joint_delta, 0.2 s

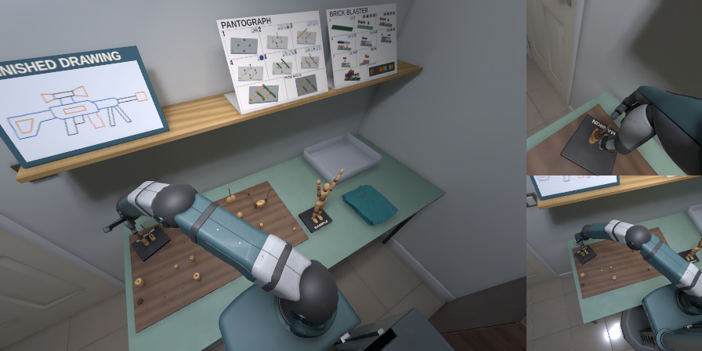R joints -36 67 63 20 22, 632 442 169, -18 14 -97, 94 31 -13, 23, tips 15 21 124, 15 73 125, 6 43 74. Torso joints 755. Base. Head -28 47. Camera 11 136 947, 61 -32 -73, -46 -89 0

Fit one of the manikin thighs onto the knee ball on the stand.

R500434583472492500t500500500i500500500m500500500 B500500500
